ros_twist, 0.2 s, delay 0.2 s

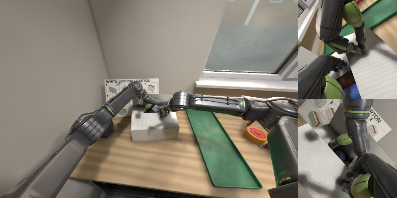R 505 -122 170, 0 -1 -100, 97 25 0, 0, tips 15 39 124, 21 48 125, 4 49 124, -12 51 121, -27 53 110. L 573 -77 138, -1 -1 -100, -4 100 -1, 96, tips 15 9 123, 21 -106 124, 3 -108 125, -12 -107 122, -28 -103 103. Base. Head -5 38. Camera 109 -7 617, 79 -6 -61, -8 -100 0

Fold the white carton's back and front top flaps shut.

right_twist: {linear: {x: -0.006, y: -0.035, z: -0.037}, angular: {x: 0.04, y: -0.15, z: 0.07}}
right_gripper: {position: 0.000}
right_thumb: {thumb_x: 0.000, thumb_y: 0.000, thumb_z: 0.000}
right_index: {index_x: 0.000, index_y: 0.000, index_z: 0.000}
right_middle: {middle_x: 0.000, middle_y: 0.000, middle_z: 0.000}
right_ring: {ring_x: 0.000, ring_y: 0.000, ring_z: 0.000}
right_little: {little_x: 0.000, little_y: 0.000, little_z: 0.000}
left_twist: {linear: {x: 0.000, y: 0.000, z: 0.000}, angular: {x: 0.00, y: 0.00, z: 0.00}}
left_gripper: {position: 0.096}
left_thumb: {thumb_x: 0.000, thumb_y: 0.000, thumb_z: 0.000}
left_index: {index_x: 0.000, index_y: 0.000, index_z: 0.000}
left_middle: {middle_x: 0.000, middle_y: 0.000, middle_z: 0.000}
left_ring: {ring_x: 0.000, ring_y: 0.000, ring_z: 0.000}
left_little: {little_x: 0.000, little_y: 0.000, little_z: 0.000}
cmd_vel: {linear: {x: 0.000, y: 0.000}, angular: {z: 0.00}}
head: {pan: 0.00, tilt: 0.00}
